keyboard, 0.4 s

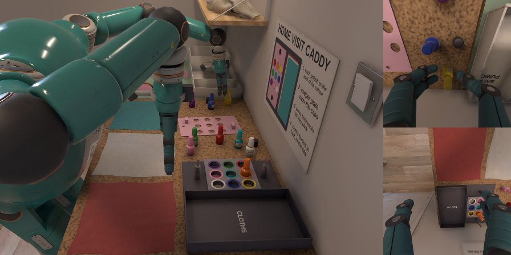R -37 359 522, 0 100 0, -7 0 100, 126, tips 0 -75 146, 12 74 147, -12 74 147. L 147 554 1242, 14 99 1, -7 0 100, 34, tips 0 26 146, 12 -25 146, -12 -25 147. Base. Camera 1411, 1 52 85, 100 -3 0

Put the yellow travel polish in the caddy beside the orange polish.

L> d26 f7 w8
